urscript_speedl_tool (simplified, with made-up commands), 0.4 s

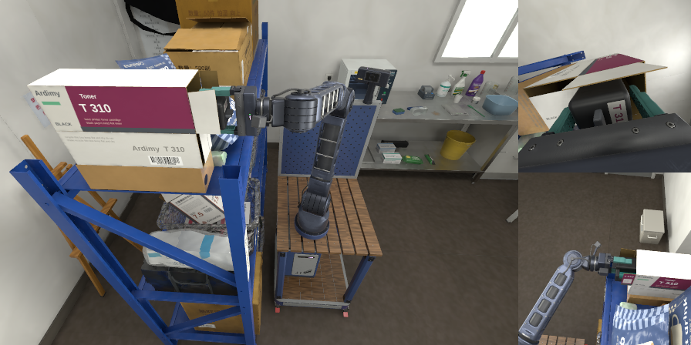R -130 285 557, -100 1 7, -1 -100 0, 86. Camera 2040, -1 66 75, 100 2 0

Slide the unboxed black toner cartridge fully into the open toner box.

speedl(in_tool([0.000, -0.003, -0.111, -0.02, 0.00, 0.00]), a=5)
rq_move(56)
